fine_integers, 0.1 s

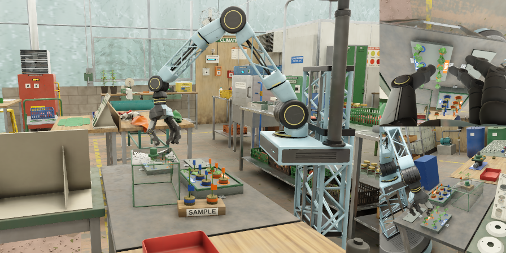R 663 -58 120, -7 18 -98, -93 -37 0, 30, tips 0 -29 176, 30 61 178, 0 25 178, -30 61 178. Base. Camera 549 1517 451, -1 -99 -16, -100 1 -1
66315,-5816,11974,-25013,16950,2411,3050,0,-2908,17560,3034,6089,17805,0,2472,17825,-3034,6089,17805,0,0,0

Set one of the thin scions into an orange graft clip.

66826,-6480,10942,-24259,17822,2378,3088,0,-2896,17536,3034,6081,17800,0,2529,17786,-3034,6081,17800,13,0,-2
